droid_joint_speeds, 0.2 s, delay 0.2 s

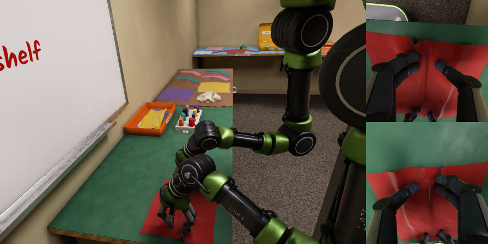R joints -25 -15 124 -18 -74 -153, 400 -108 19, -2 -1 -100, -100 4 2, 29, tips 0 -24 146, 12 23 147, -12 23 147. L joints -31 -12 121 -19 -74 -151, 401 69 17, -1 0 -100, 100 -2 -1, 28, tips 0 23 145, 12 -22 146, -12 -22 146. Torso joints 599. Base. Camera 250 513 614, 22 -86 -46, -97 -22 -6

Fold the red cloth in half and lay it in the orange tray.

[0.02, 0.03, -0.03, 0.03, -0.02, -0.02, 0.77, 0.000, 0.000, 0.000, 0.000, 0.000, 0.000, 0.000, 0.000, 0.000, 0.00, 0.01, -0.01, 0.00, 0.00, 0.00, 0.78, 0.000, 0.000, 0.000, 0.000, 0.000, 0.000, 0.000, 0.000, 0.000, -0.001, 0.000, 0.000, 0.00]
